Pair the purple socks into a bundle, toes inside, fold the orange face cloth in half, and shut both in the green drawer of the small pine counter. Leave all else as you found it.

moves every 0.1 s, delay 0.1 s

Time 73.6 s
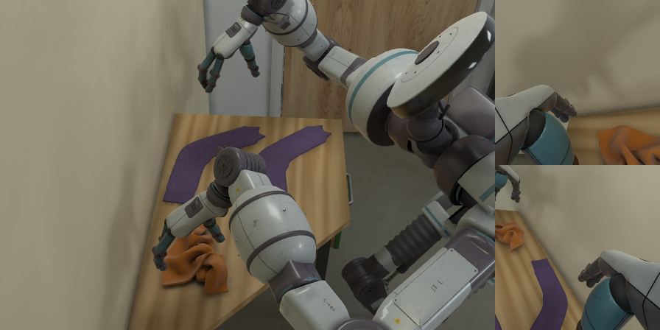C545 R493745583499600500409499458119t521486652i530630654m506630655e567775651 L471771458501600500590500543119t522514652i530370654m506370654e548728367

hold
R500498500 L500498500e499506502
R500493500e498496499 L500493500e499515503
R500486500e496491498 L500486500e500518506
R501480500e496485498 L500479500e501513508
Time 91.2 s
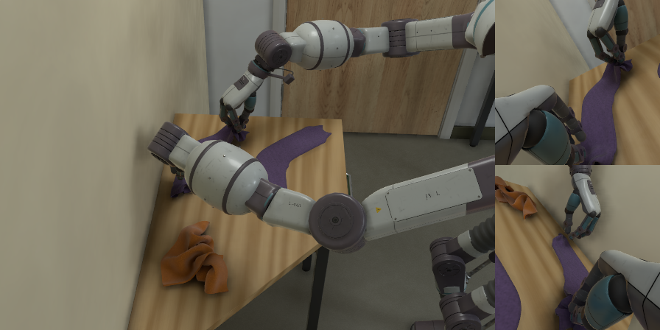C545 R497789586497600499410496456000t519549653i528560654m505561654e623755647 L458790539499600504518504402014t520459653i531426656m505425655e551735447

L503502503500502500500t500516500i499482499m501485499e498497501
L503501502500503500500i499491499m501492499
L503502502t501502500
L503501503500502500500t501500500
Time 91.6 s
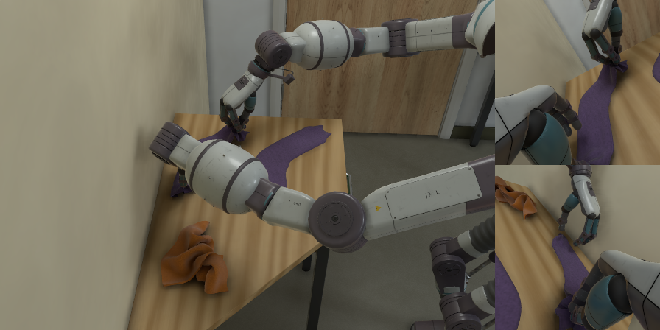C545 R497789586497600499410496456000t519549653i528560654m505561654e623755647 L460791540499600504514504401056t520481653i530404655m506405654e551735447

L503502503499503500500t501499500
L503502503i500501500
L503502503500502500500
L503503502500503499500
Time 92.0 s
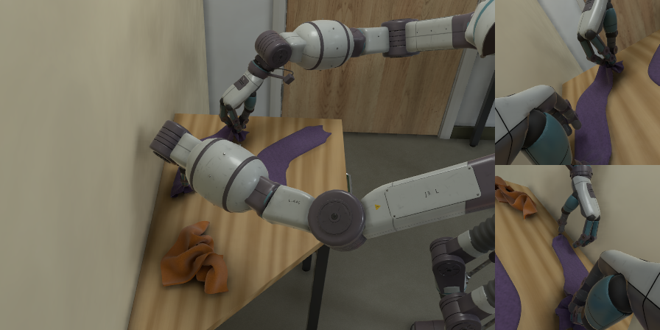C545 R497789586497600499410496456000t519549653i528560654m505561654e623755647 L461792541499600503511503401055t521480653i530404655m506405654e551735448

L502503502500503499500
L502503502500502500500
L503506501500502500500
L503509501
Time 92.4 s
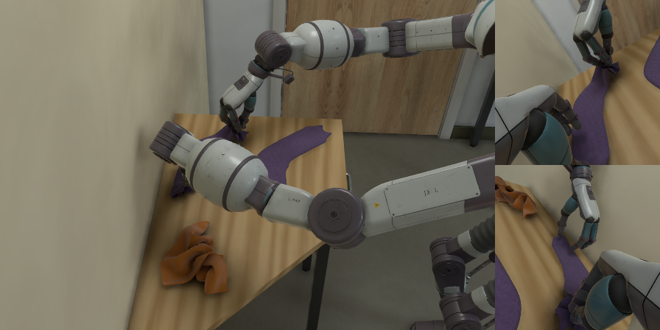C545 R497789586497600499410496456000t519549653i528560654m505561654e623755647 L462793542500600503507503400055t521480653i530405655m506405654e551735450

L502512502
L501514501
L501515501
L500514500
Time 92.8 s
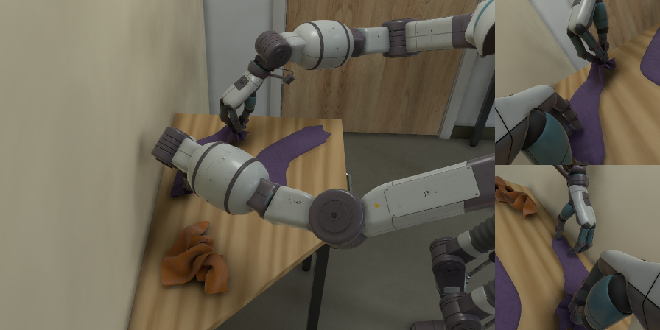C545 R497789586497600499410496456000t519549653i528560654m505561654e623755647 L463798542500600503507503400055t521480653i530405655m506405654e552737451

L500509500
L500506500
hold
hold
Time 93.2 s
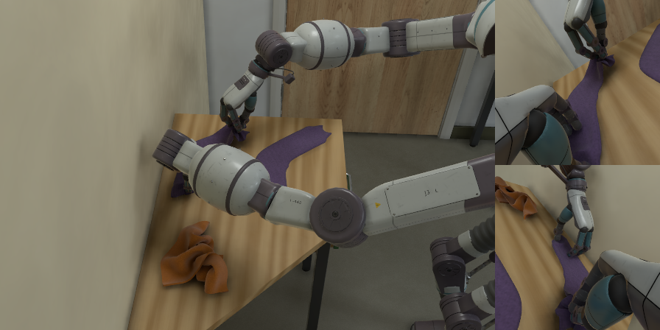C545 R497789586497600499410496456000t519549653i528560654m505561654e623755647 L463800542500600503506503400055t521480653i530405655m506405654e552738452

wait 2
Li500501500
L499504499t500496500i500505500m500504500
L499504500t500495500
L499504501i500505500m500504500
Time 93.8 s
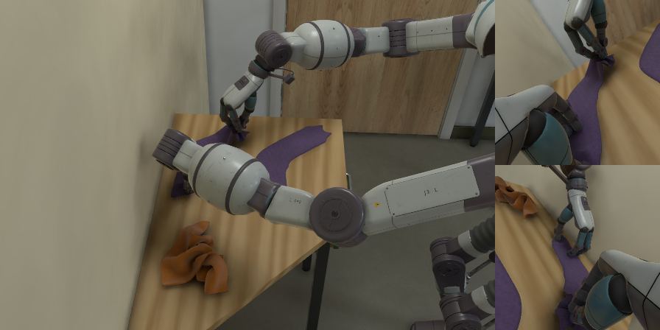C545 R497789586497600499410496456000t519549653i528560654m505561654e623755647 L463800542500600502507502400052t521480653i530407655m506407654e552738453

L500504502i500505500m500504500
L500504503t500496500i500505500m500504500
L499504503t501495500i500506500m500504500
L499504503i500506500m500504500
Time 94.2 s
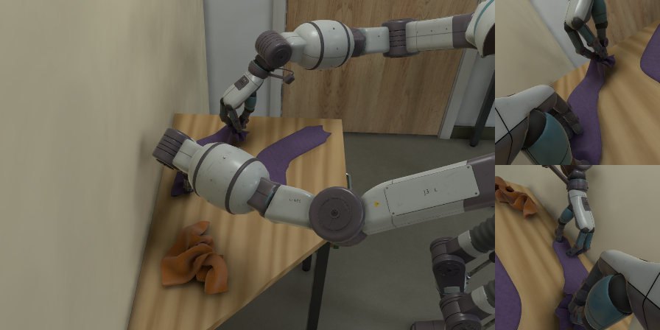C545 R497789586497600499410496456000t519549653i528560654m505561654e623755647 L463800543500600502507502400045t520478653i530414655m506412654e552738453

Lt501495500i500506500m500504500
L500504503t501495500i500506500m500504500
L500504503t500495500i500506500m500504500
L500505503t500494500i500506500m500504500
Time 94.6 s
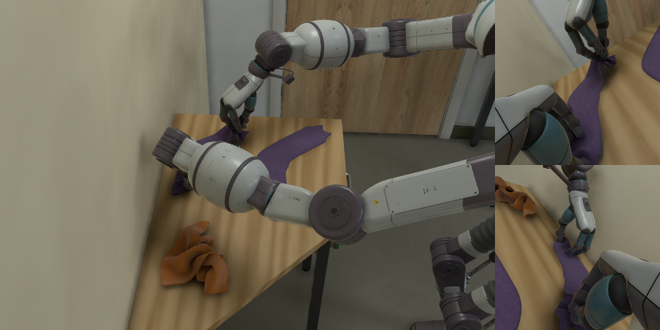C545 R497789586497600499410496456000t519549653i528560654m505561654e623755647 L463800544500600502507502400036t521475653i530421655m506416654e552737454

L500505503i500506499m500504500
L500505503t501494500i500506500m500504501
L499505503t501494500i500505500m499504500
L499505503t501493500i500505500m499505500
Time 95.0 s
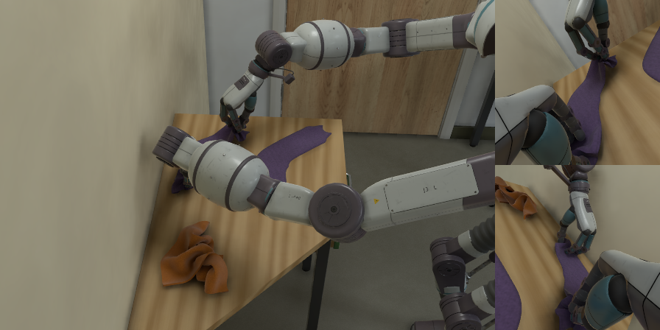C545 R497789586497600499410496456000t519549653i528560654m505561654e623755647 L463800545500600502507502400027t520472653i530428655m506421655e552737455

L500505504t501493500i500506500m500505500
L500505503t501493500i500506500m500505500
L500505503t501493500i500506500m500505500
L499505503t501493500i500506499m500505500
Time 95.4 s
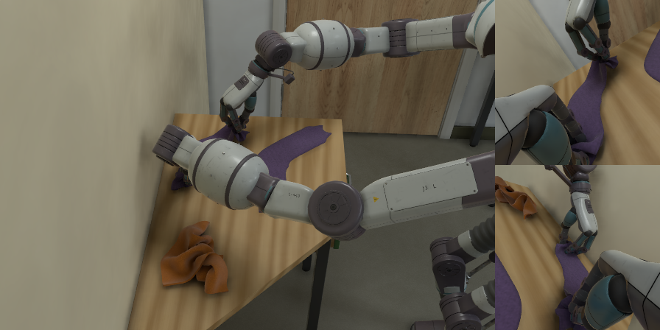C545 R497789586497600499410496456000t519549653i528560654m505561654e623755647 L462800546500600502506502400014t521466654i530435655m506428655e552737456

Lt500493500m500505500
L500505502t500493500m500505500
L500505503t500497500m500505500
L500505503m500506500
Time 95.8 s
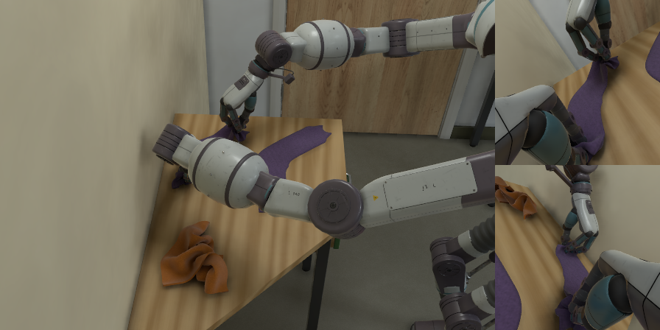C545 R497789586497600499410496456000t519549653i528560654m505561654e623755647 L462800547500600503506503400004t521460654i530439654m506434655e552737457

R499501501 Lt501495499m500501500
L500503501t502484496i499508497m500503498
L500495501t503474492i499514494m501505496
L500485500t504468488i498519491m501509495
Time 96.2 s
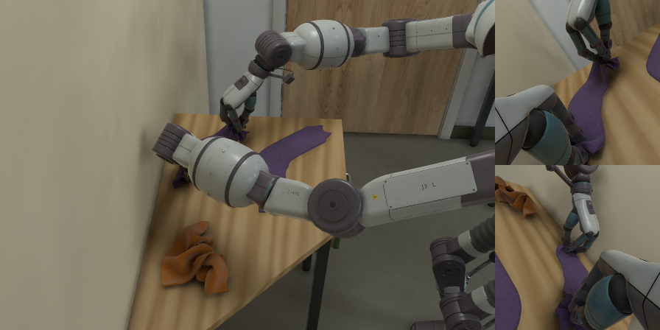C545 R497789586497600499410496456000t519549653i528560654m505561654e623755647 L462800548500600503506503400000t521458654i530439654m505437654e552737458

L500476500
L500476499e495490491
L500485500
L500494500
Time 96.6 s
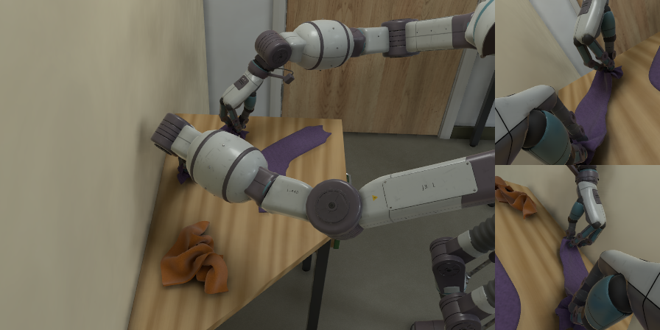C545 R497789586497600499410496456000t519549653i528560654m505561654e623755647 L462791548500600503507503400000t521456653i532438655m506440652e550734455

hold
L500501500
hold
hold
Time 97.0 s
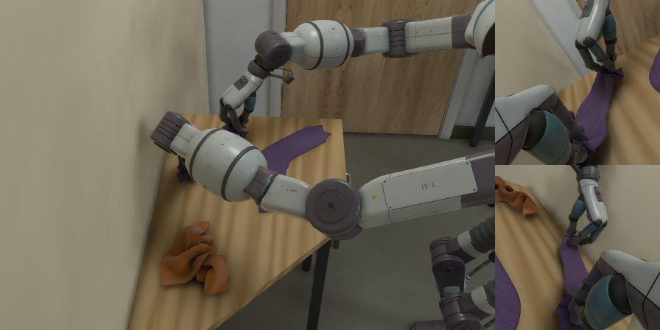C545 R496789587497600499410496456000t519549653i528560654m505561654e623755647 L462791548500600503507503400000t521456653i532438655m506440652e550733454

hold
R512487499 L513487498
R525475499500499500500 L528474496
R537473500500497500500 L541472494500497501500
R543482499500494500500 L549480494500495500500
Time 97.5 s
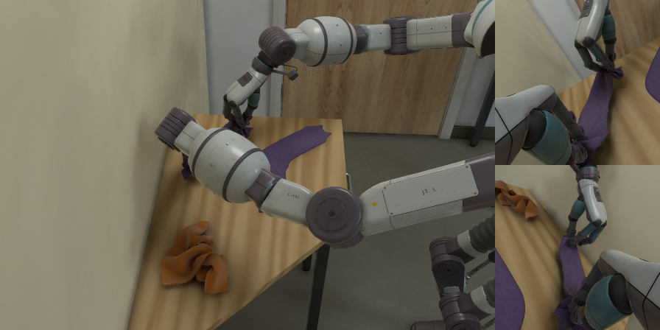C545 R499786586497600499410496456000t519549653i528560654m505561654e625753650 L465788548500600503507503400000t521456653i532438655m506440652e551735447

R546491501500493500500 L555492494501493499500e515515451
R548498502500491499500 L556498495501492499500
R549501502499491499500 L557501495501491499500
R549502502499491499500 L558501495500491499500
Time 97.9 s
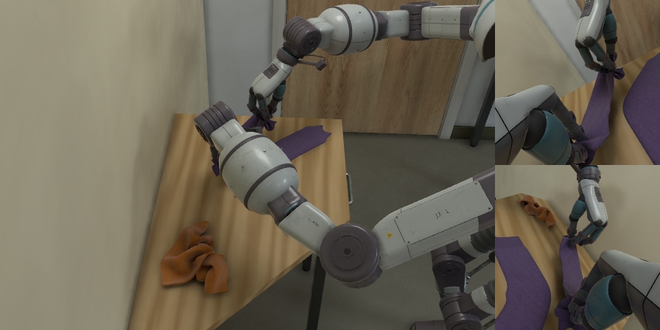C545 R520779586496600499415496447000t519549653i528560654m505561654e639745659 L489781545498600503516503401000t521456653i532438655m506440652e556740427

R547505501500491499500 L555505495500491499500
R543511500500492498500 L549510495501492499500
R532521498499495498500 L535521495e516515482
R521528497e515492505 L521528495500499499500
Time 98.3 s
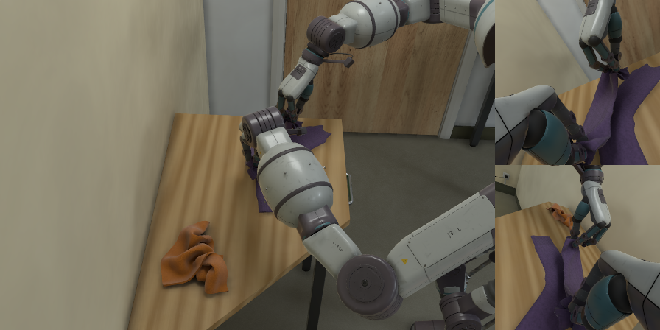C545 R539781586496600499422496437000t518549653i528560654m505561654e654734668 L511783543498600503529504404000t521456653i532438655m506440652e564748414

R514529496 L513530495
R511525495 L511526495
R512522494 L512522495
R513518494 L513518495
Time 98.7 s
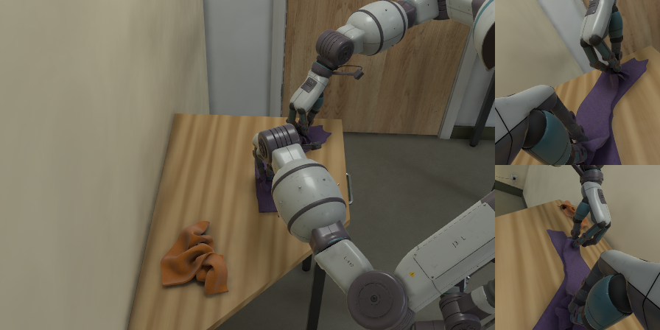C545 R546792585497600498423497436000t518549653i528560654m505561654e659733669 L519794541499600503530504405000t521456653i532438655m506440652e569753410

R509511497 L509511496
R503504499 L503504498
R500501500
hold
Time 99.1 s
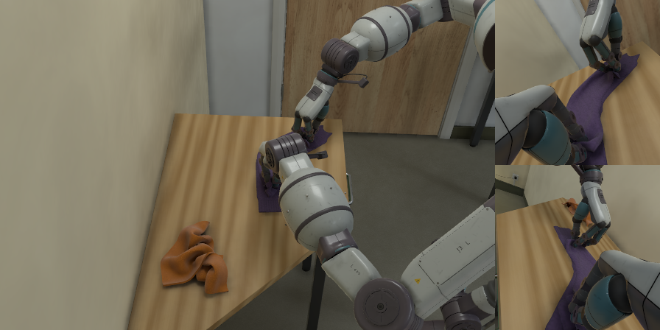C545 R550797583497600498423496436000t518549653i528560654m505561654e661734669 L522798539499600504530504405000t521456653i532438655m506440652e572755408

hold
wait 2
L500500498t503475490i497515493m500502498
L500500497t502494497i498496500m500487502
L500500496t501516500i498474501m500476502
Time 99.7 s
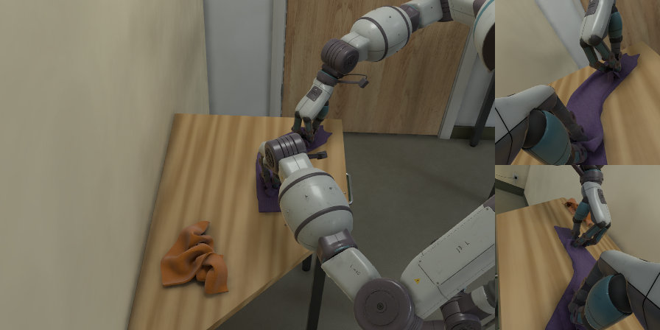C545 R550797583497600498423497436000t518549653i528560654m505561654e661734669 L522799539499600503530504405000t521456653i532438655m506440652e572755408

L500500496t500526501i500470500m500472502
L500500495t500528501i498475499m500481500
L500500495t500514500i499486499m500486500
L500500496t500504500m500493500
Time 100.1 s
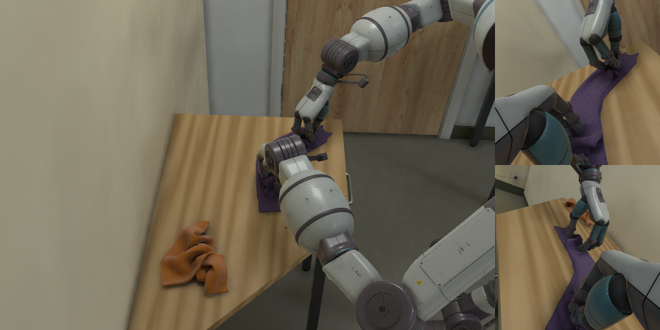C545 R549797583497600498423497436000t518549653i528560654m505561654e661734669 L522799537499600503530504405045t521476653i531410655m506411654e573755406

L500500496
L500499496t500499500
L500499495
L500500496
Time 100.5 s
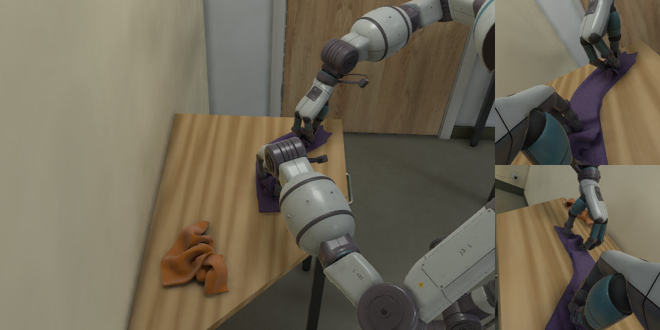C545 R549797583497600498423497436000t518549653i528560654m505561654e661734669 L522798535499600503530504405056t521481653i530404655m506405654e574755405

L500500496
L501500496
L500500495
L500500496
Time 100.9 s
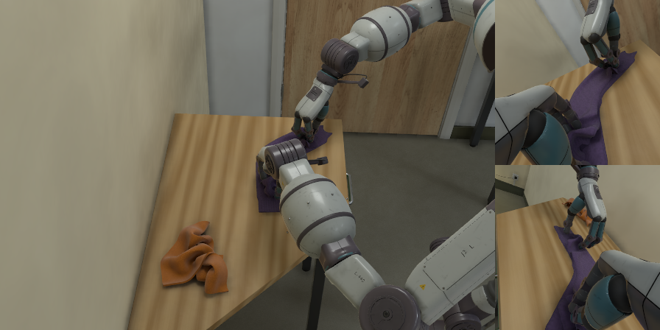C545 R549797583497600498423497436000t518549653i528560654m505561654e661734669 L522798533499600503530504405055t522480653i530404655m506404654e574755403

R499499499501500500500 L500497495
R493491491503500497500 L500483489
R486483483505499493500 L500469480
R482479479507497492500 L499468469500498500500e504480472
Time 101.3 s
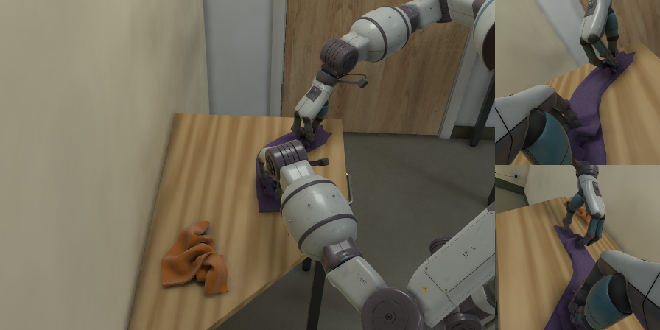C545 R549796582499600499423499436000t518549653i528560654m505561654e659736668 L523796531499600503530504405055t522480653i530404655m506404654e575753401

R482480479508495492500 L500477461500497500500e511482465
R484482481509492492500 L500484456501496500500e517485462
R485484482509489492500 L502487455501496500500
R486487482509487492500 L501488454501496500500
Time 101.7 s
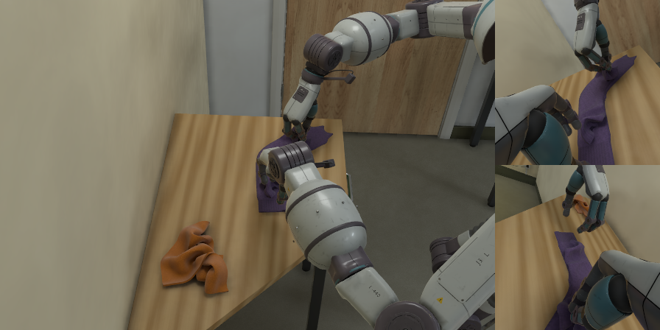C545 R542788574510599510429514431000t518550653i528560654m505561654e641746659 L522785516498600504534505406055t522480653i530404655m506404654e579746387

R486489482509486492500 L500489457501496500500
R485493482510486492500 L500493473
R485497482511487493500 L500498490
R486502481511487493500
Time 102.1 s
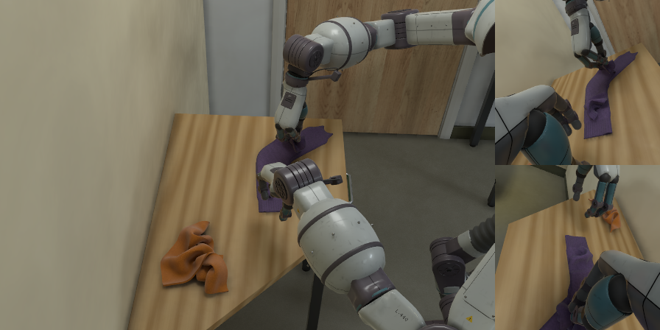C545 R537784568517595525445531422000t518550653i528560654m505561654e620749649 L523780499497600505539506408055t521480653i530404655m506404654e587741374

R486505482511488494500
R487507482511489494500
R488509483511490495500
R489514484509493496500
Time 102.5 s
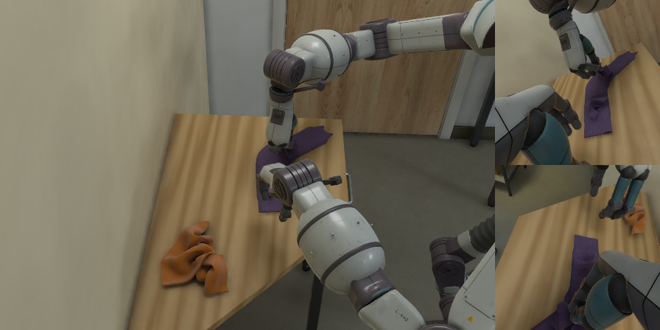C545 R531785561520588543462548420000t518550653i528560654m505561654e603750637 L522781499497600505538506408055t522480653i530404655m506404654e587741374

R490517487507497497500
R494512492
hold
R500500500
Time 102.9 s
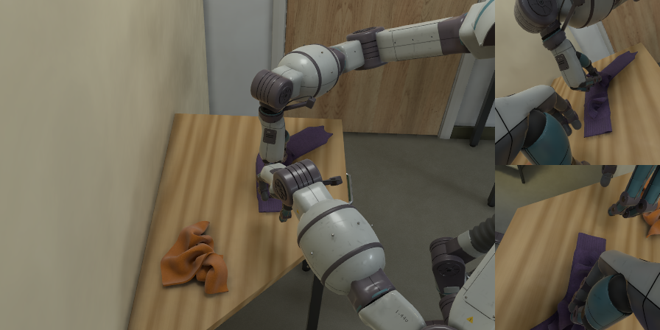C545 R527791556522582553470557424000t518550653i528560654m505561654e594752629 L522781499497600505538506408055t522480653i530404655m506404654e587741374

hold
hold
hold
hold
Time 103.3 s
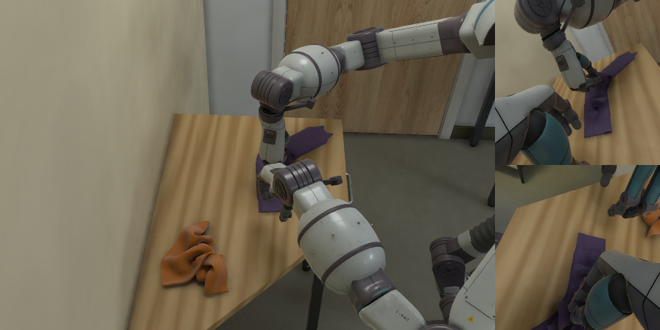C545 R527791556521582553470557424000t518550653i528560654m505561654e595752629 L523781499497600505538506408055t522480653i530404655m506404654e587741374

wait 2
R500500499t506523491i501487495m502496497
R499500498t504501498i501507500m501512500
R498499497t503483500i501527501m501523501
R499499497t502474501i500531501m500525501
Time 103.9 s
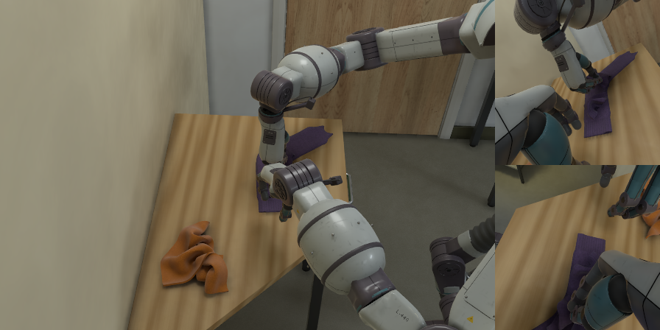C545 R527791556521582553470557424000t520550652i530563654m506567654e594752628 L523781499497600505538506408055t522480653i530404655m506404654e587741374

R499499497t501474501i500523500m500517500
R499500497t500486500i500511499m500512499
R499499497
R499499496m500504500
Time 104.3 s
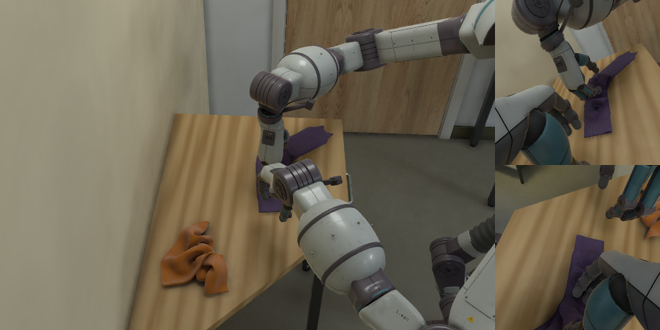C545 R526791555521582553470557424047t522524653i530591654m506591654e594752627 L523781499497600505538506408055t522480653i530404655m506404654e587741374

R498499496
R497499494
R495498487
R493495480e484492489
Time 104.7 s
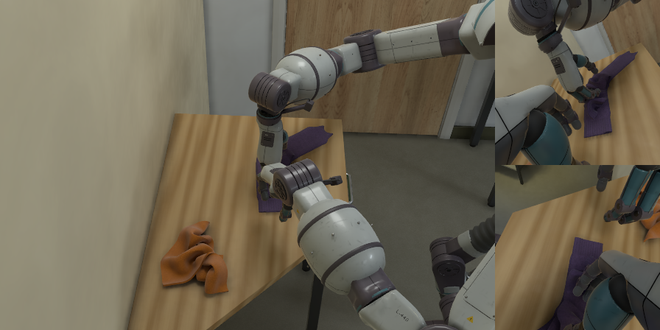C545 R525790552521582553470557424050t521523653i530593654m506593654e592752626 L523781499497600505538506408055t522480653i530404655m506404654e587741374

R493486480497500501500e484483497
R494476487493501503500e493485506
R502470504489502505500
R511469519486504507500
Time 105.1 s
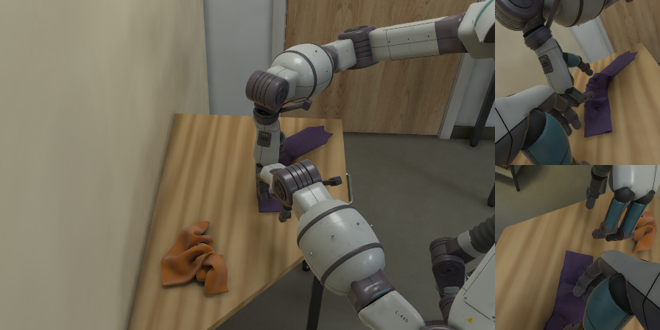C545 R523783545519586548468551421050t522523653i530593654m506593654e587748624 L522781499497600505538506408055t522480653i530404655m506404654e587741374

R518478531486508507500 L501499501
R522491537488513506500
R524500540490515505500
R525503541490516505500
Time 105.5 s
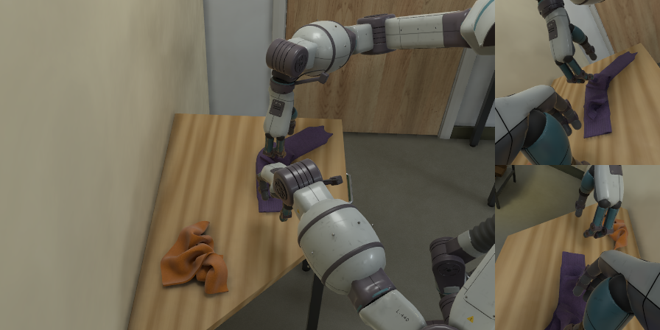C545 R530776557515594529453533418050t522523653i530593654m506593654e602747640 L523781499497600505538506408055t522480653i530404655m506404654e587741374

R526505540490516505500
R527508539490515506500
R527513537491512507500
R527519536492509507500
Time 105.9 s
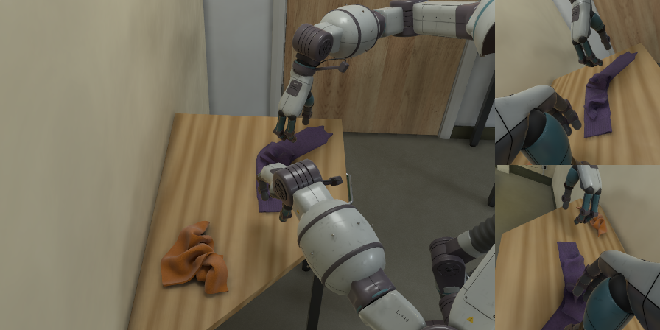C545 R540779572511599513434517427050t522523653i530593654m506593654e629742658 L523781499497600505538506408055t522480653i530404655m506404654e587741374

R526523533492508508500e564457532
R524525529492508508500e557450528
R522525526492507508500e545446522
R516525518495504505500e526462513
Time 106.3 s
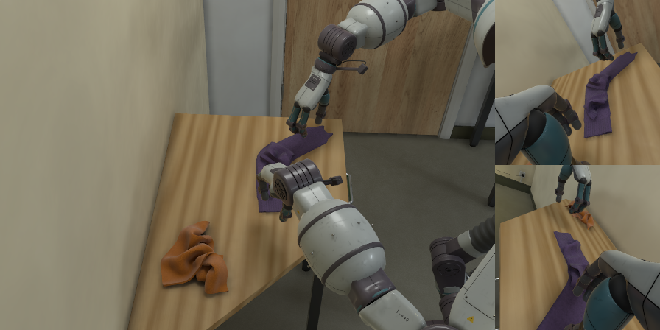C545 R550788585500600501425501434050t522523653i530593654m506593654e656726671 L523780499497600505538506408055t522480653i530404655m506404654e587741374

R509525511
R503525505
R501523502
R500515500
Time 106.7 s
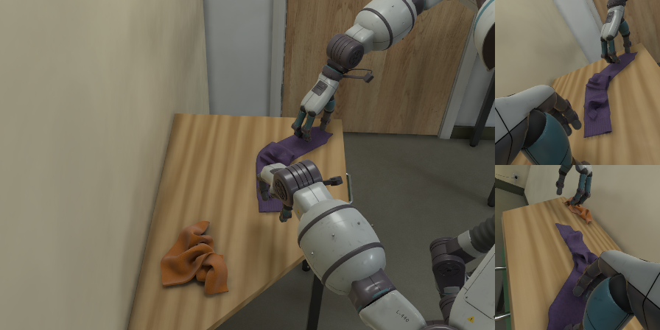C545 R554798589497600498423497436050t522523653i530593654m506593654e663717674 L523781499497600505538506408055t522480653i530404655m506404654e587741374

hold
hold
hold
hold
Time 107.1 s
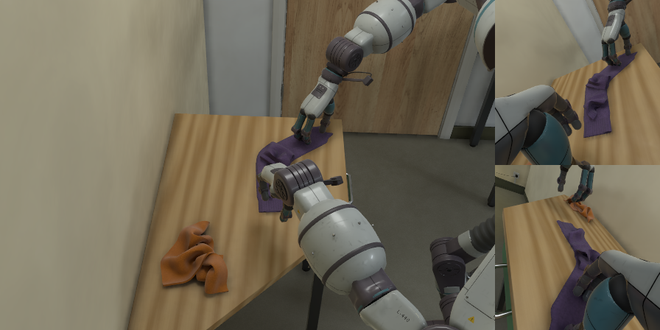C545 R554799589498600498423497436049t521523653i530593654m506593654e662720673 L523781499497600505538506408055t522480653i530404655m506404654e587741374

hold
Rt500502500i500499500m500498500
Rt500505500i500496500m500495500
hold
Ri500496500m500495500
Ri500496500m500495500
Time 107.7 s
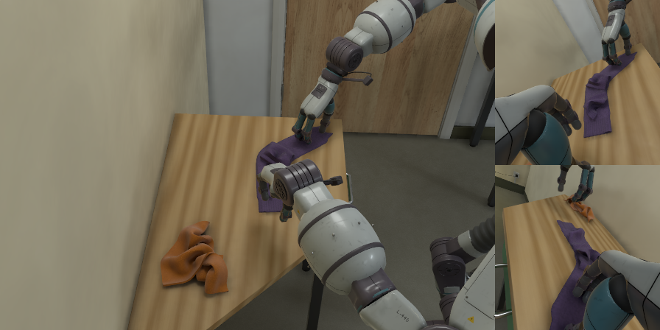C545 R554799589498600499423498436045t521524653i530590654m506589654e662720673 L523781499497600505538506408055t522480653i530404655m506404654e587741374

Rt500499500m500495500
Ri500496500m500495500
Ri500497500m500495500
Ri500497500m500495500
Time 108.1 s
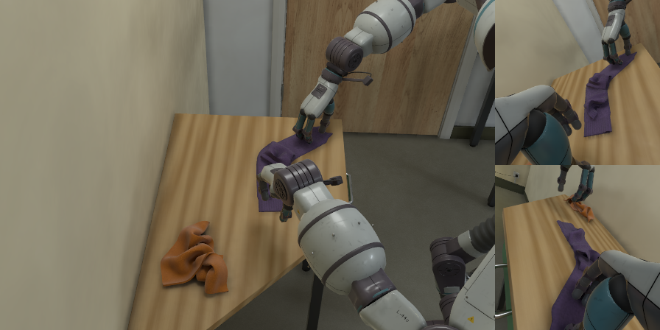C545 R554799589498600499423498436040t521524653i530585654m506583654e662720673 L523781499497600505538506408055t522480653i530404655m506404654e587741374

Ri500497500m500495500
Ri500497500m500495500
Ri500497500m500495500
Ri500497500m500495500
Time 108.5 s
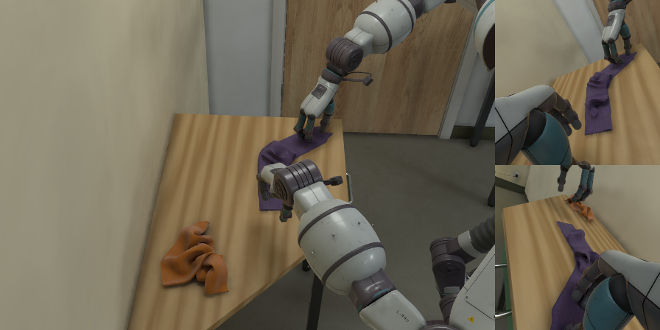C545 R554799589498600498423497436035t521524653i530581654m506577655e662720673 L523781499497600505538506408055t522480653i530404655m506404654e587741374

Ri500497500m500495500
Ri500497501m500495500
Ri500497501m500495500
Ri500496500m500494500
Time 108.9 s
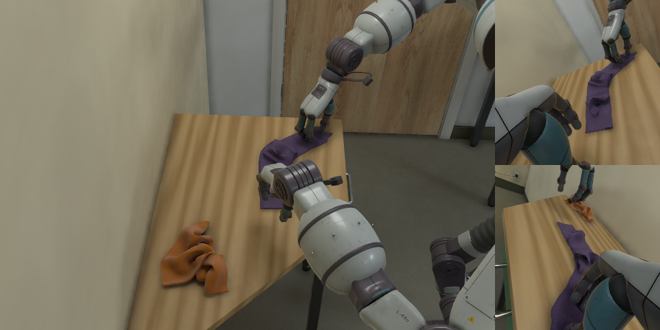C545 R554799589498600498423497436030t521524653i530577655m506572655e662720673 L523781499497600505538506408055t522480653i530404655m506404654e587741374

Ri500494500m500494500
Ri500494500m500494500
Ri500495500m500494500
Ri500494500m500495500
